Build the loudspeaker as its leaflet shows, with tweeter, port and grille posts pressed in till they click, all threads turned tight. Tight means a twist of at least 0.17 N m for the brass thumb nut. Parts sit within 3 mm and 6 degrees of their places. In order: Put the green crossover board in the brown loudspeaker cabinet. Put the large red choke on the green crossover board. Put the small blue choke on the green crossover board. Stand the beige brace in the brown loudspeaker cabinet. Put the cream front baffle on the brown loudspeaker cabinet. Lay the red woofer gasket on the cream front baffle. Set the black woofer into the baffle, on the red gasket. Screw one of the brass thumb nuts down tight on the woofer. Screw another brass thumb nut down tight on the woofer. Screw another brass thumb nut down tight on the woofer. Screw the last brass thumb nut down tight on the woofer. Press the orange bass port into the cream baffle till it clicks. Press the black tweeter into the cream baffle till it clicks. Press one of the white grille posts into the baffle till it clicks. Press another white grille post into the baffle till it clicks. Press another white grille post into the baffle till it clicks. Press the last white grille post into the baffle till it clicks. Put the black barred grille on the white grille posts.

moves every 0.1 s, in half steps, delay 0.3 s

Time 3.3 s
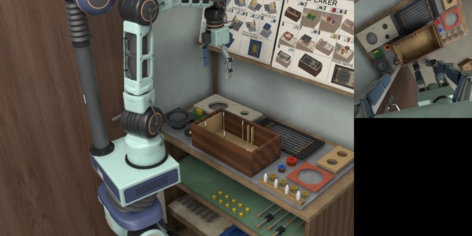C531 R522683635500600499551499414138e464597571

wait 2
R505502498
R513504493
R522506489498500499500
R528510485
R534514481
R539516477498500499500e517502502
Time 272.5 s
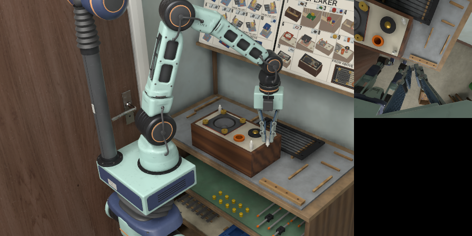C531 R558720584501600499599499486013e489599563

R430500585499460502500
R429500586502460501500
R427500585502460501500
R428500584502460501500
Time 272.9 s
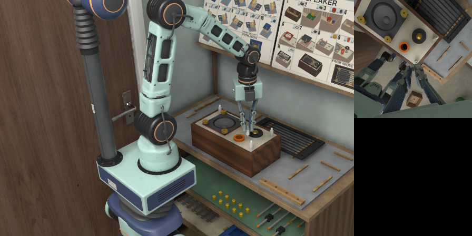C531 R543721602501600498599500515013e483598565

R429502586502462501500
R427502588502460501500
R429500586502460501500
R428500584502462501500
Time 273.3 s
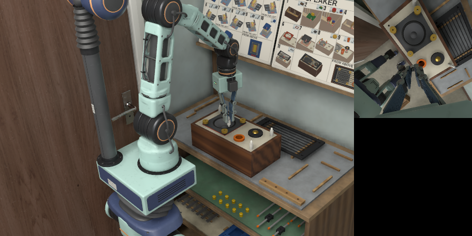C531 R527721620501600499590500544013e481598568

R432506582502462501500
R442524569502468501500
R458540551502478501500
R477548530502486501500e508516542
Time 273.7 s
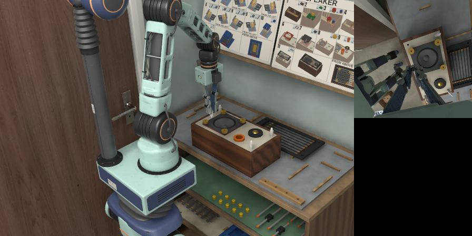C531 R512721639501600499573500568013e482600576

R490544513
R499526502
R501506498
hold
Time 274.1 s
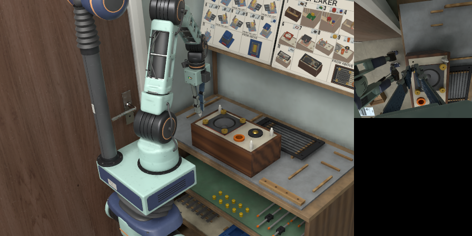C531 R504730648501600499562500579013e485603585

hold
R500512500
R500522500
R500522500
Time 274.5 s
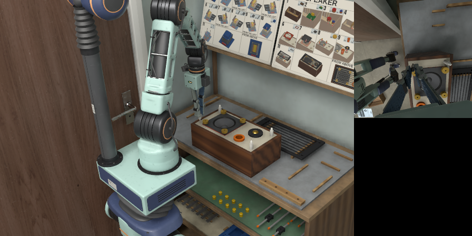C531 R504731648501600500562500579013e485603585

R500516500
R500508500
hold
hold
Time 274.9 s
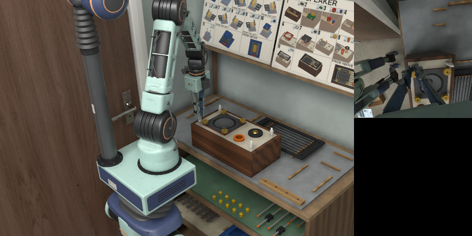C531 R504735648501600500562500579013e486605587

R500508500
R500518500
R500524500
R500526500
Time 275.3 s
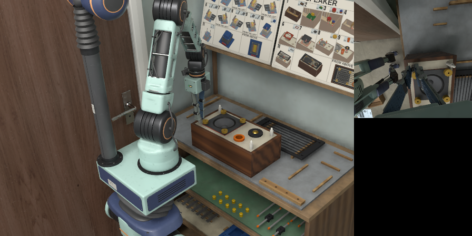C531 R504737648501600500562500579013e486605588

R500528500
hold
R500520500
R500510500
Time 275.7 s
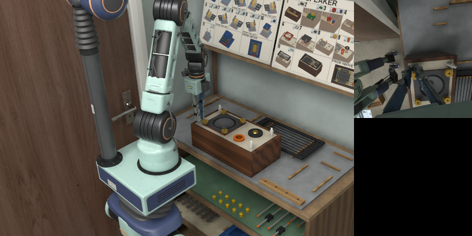C531 R504737648501600500562499579013e487605589

R500502500
R500496500
R500494500
hold
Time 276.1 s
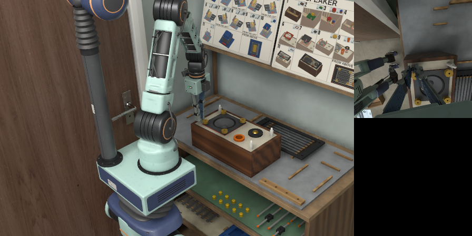C531 R504737648501600500562500579013e486605588

hold
R500494500500500500510
R500494500500500500509
hold
hold
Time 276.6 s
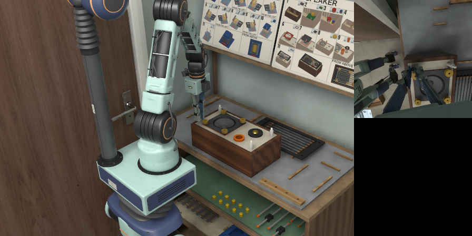C531 R504737648501600500562500579013e486605588

R500490500
R500470500
R507456498
R521454496
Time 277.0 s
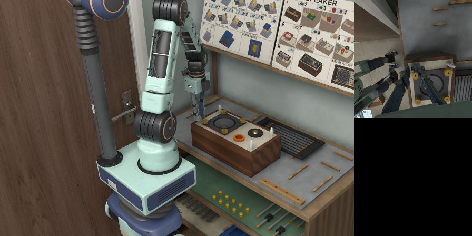C531 R504736648501600500562500579022e486605587

R546464492499502502496
R575482487499506502500
R593496483500506500500
R602500482500506500500
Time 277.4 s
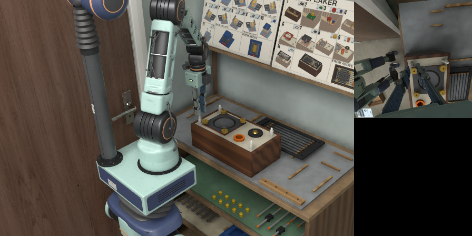C531 R509726648501600500562500578021e485603582

R603500481500508500500
R607502482500508500500
R606502480500508497500
R605500482500506497500
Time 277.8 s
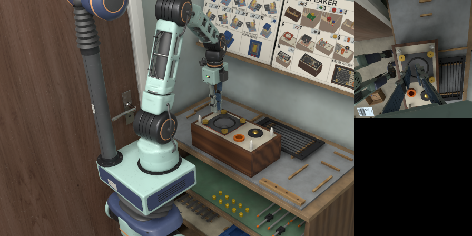C531 R530725644500600500566500575018e493605583

R603502484501506498500
R603508481500508500500
R600522481498508499500
R593542483500506497500
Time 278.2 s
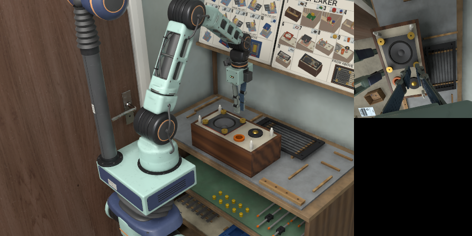C531 R550725641500600499570500572018e503609585

R578564487501504498500
R554584491501504498500
R532596494
R514598498
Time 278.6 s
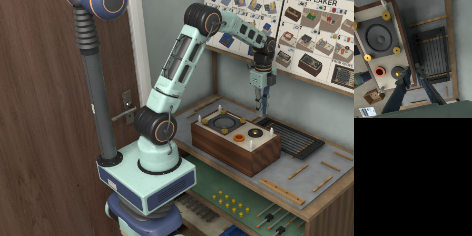C531 R571732637500600499573501568018e516618588

R504586498
R500562500
R499536502
R499516502
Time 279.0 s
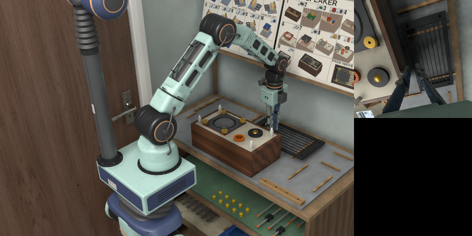C531 R577752636500600499574501567018e525628593

hold
hold
R497514500
R497528500500502500500
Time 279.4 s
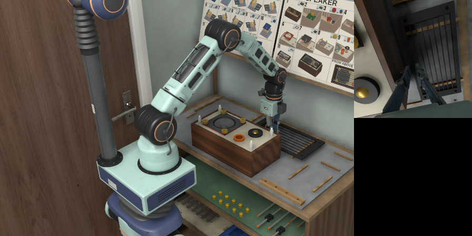C531 R577759636500600499574500567018e526631594

R500530500
R502522501
R500512500
R500504500
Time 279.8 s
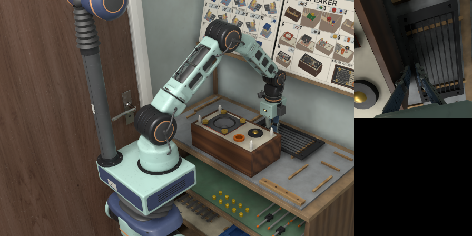C531 R577763636500600499575500567018e528633595

hold
R498500499500500500482
Re495498506
hold
hold
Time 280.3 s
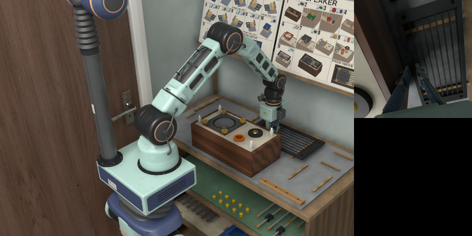C531 R577765636500600499575501567018e528634596

hold
hold
R500500500
hold
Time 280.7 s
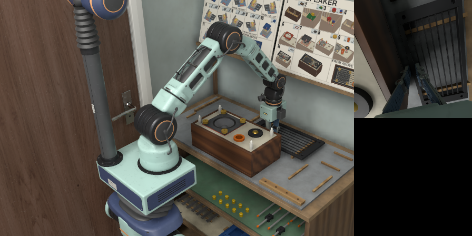C531 R577765636500600499575501567016e528634597

hold
hold
R502488501
R500470500
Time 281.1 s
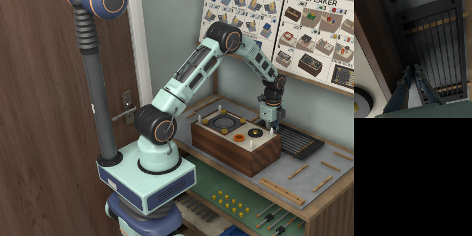C531 R576765636500600499575501567011e528634597

R500444500
R500420500
R499402502
R496396499
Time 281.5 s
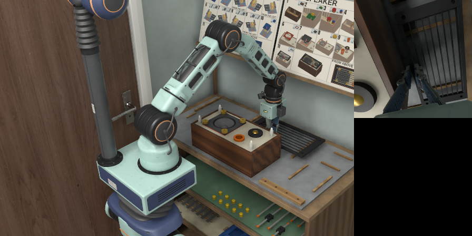C531 R576759636500600499575500567011e526630595

R484404495
R465416490
R439436484
R420462476
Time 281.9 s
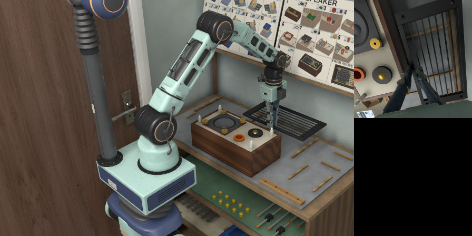C531 R574736635501600499575500566011e518620589

R408484472
R399496471
R399500471
R404500471
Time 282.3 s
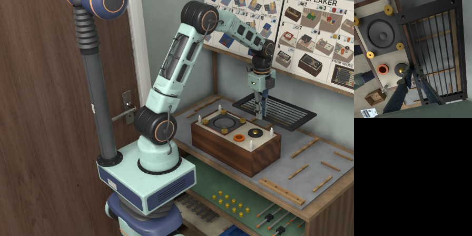C531 R559729631501600500575500566011e505609582

R404500471
R406500471
R420500476
R442500483
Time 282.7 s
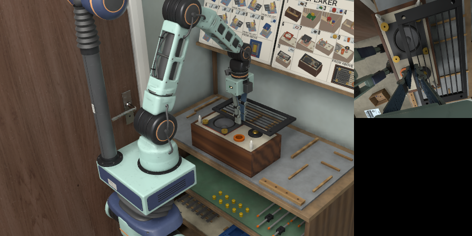C531 R538729624501600500575500566011e492602575

R467500490
hold
hold
R502500501
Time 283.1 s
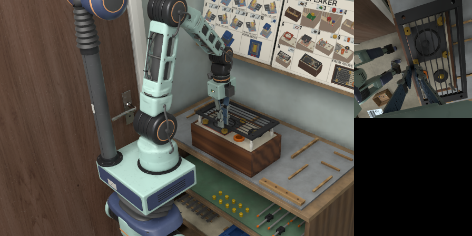C531 R524729620500600499575500566011e484599570

hold
R499504502
R499514502
R499520502500500497500
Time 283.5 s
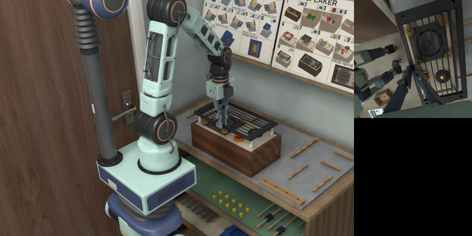C531 R524729620500600499575500566011e485599570

R500518500
R500514500
R500516500
R500514500
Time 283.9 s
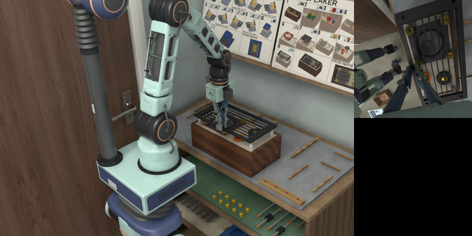C531 R524733620501600499575500566011e486600572

hold
R500502500
hold
hold
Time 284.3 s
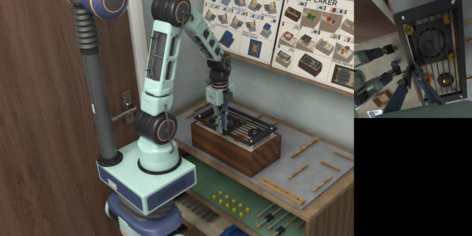C531 R524735620501600499575500566011e488600573

Re494502508
Re487502513
Re483502515
Re483502515
Re483502515
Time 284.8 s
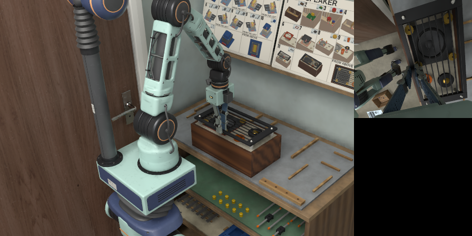C531 R524735620501600499575500566011e486600574

Re484502518
Re484502518
Re482502517
Re481504518
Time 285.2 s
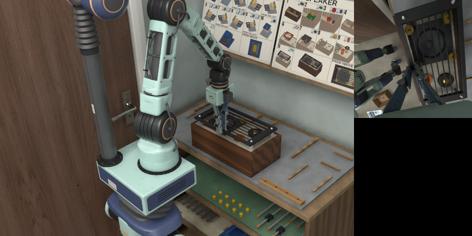C531 R524735620501600499575500566011e483601577

Re481504518
Re480504520
Re480506520
Re479506521
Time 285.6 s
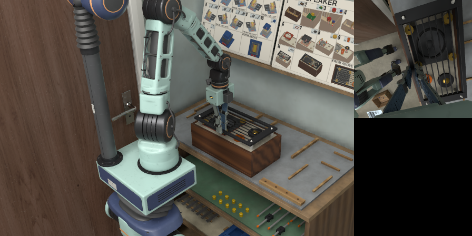C531 R524735620501600499575500566011e479601581

R500502500498498499510
R500502500498498499507
R498502499
hold
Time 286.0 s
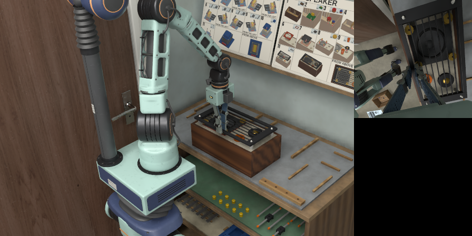C531 R524735620501600499575500566011e475602584

R500494500
R500478500
R495460496
R484444488
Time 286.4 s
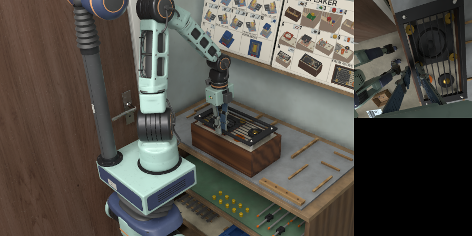C531 R524735620501600499574500567018e475602584

R475436476
R464430468
R458430463499502502540
R458434463499502502540
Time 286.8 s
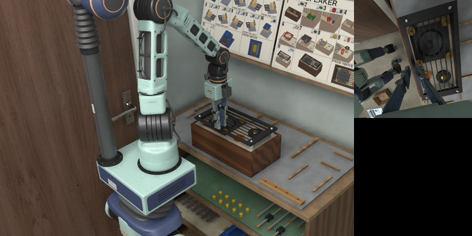C531 R522726619501600499574500567018e474598570

R461444465499500502540
R471458472499500502539e511510420
R481474483e507508452
R490490493
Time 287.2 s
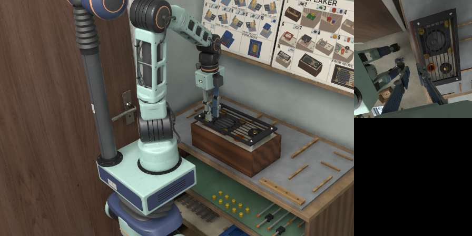C531 R513710610501600500575499567044e475597543

hold
hold
hold
hold
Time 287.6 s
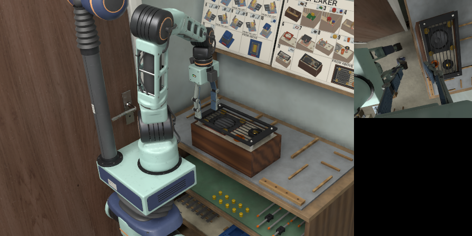C531 R510706608501600499575500566070e476598537

hold
hold
hold
hold
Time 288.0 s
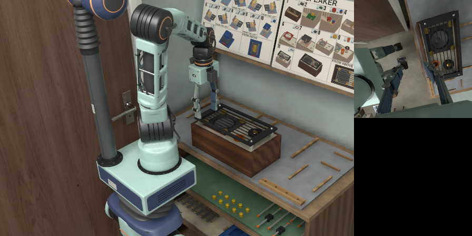C531 R510706608501600499575500566070e476598537

hold
hold
hold
hold
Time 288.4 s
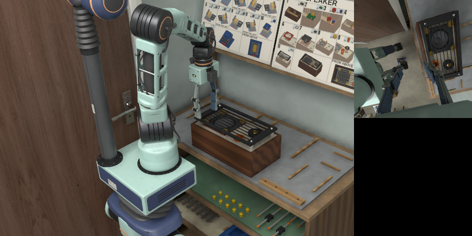C531 R510706608501600499575500566070e476598537

hold
hold
hold
hold
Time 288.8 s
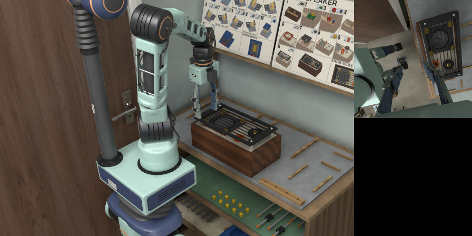C531 R510706608501600499575500566070e476598537

done
